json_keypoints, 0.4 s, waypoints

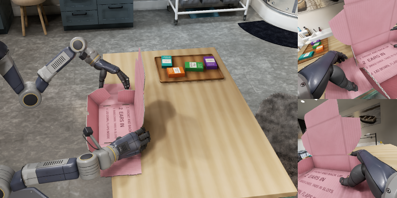R 608 -109 891, 29 81 -50, 90 -6 43, 62, tips 15 11 124, 20 87 125, 3 88 125, -12 90 122, -27 79 111. L 555 165 901, 9 -42 -90, -99 8 -13, 94, tips 16 8 124, 21 -102 125, 4 -101 125, -12 -102 122, -28 -101 104. Base. Camera 524 -1053 1783, 12 79 -61, 99 -14 1
{"right": {"points": [573.1, -206.9, 950.8, 571.6, -106.8, 872.9, 645.4, -111.8, 908.2], "thumb": [15.4, 10.7, 124.4], "index": [20.5, 86.7, 125.2], "middle": [3.4, 88.5, 125.0], "ring": [-12.5, 89.6, 121.7], "little": [-27.3, 79.2, 111.1]}, "left": {"points": [544.1, 215.4, 1009.2, 498.3, 169.0, 893.4, 611.4, 160.2, 908.8], "thumb": [15.9, 7.8, 124.1], "index": [21.1, -102.2, 124.9], "middle": [4.1, -101.0, 125.1], "ring": [-12.5, -101.6, 122.0], "little": [-27.8, -101.0, 104.1]}, "base": [0.0, 0.0, 0.000]}

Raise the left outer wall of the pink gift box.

{"right": {"points": [573.6, -203.0, 938.8, 568.5, -103.5, 858.3, 649.4, -108.5, 897.1], "thumb": [-0.5, 1.3, 122.4], "index": [20.0, 84.1, 125.3], "middle": [3.4, 88.7, 125.0], "ring": [-12.4, 89.4, 121.7], "little": [-26.8, 79.0, 111.2]}, "left": {"points": [545.9, 225.5, 1007.7, 500.3, 179.8, 891.6, 612.7, 170.2, 907.1], "thumb": [15.5, 7.4, 124.3], "index": [21.4, -101.3, 125.7], "middle": [4.2, -101.5, 125.0], "ring": [-12.4, -101.1, 121.7], "little": [-27.7, -100.5, 104.3]}, "base": [0.0, 0.1, 0.000]}
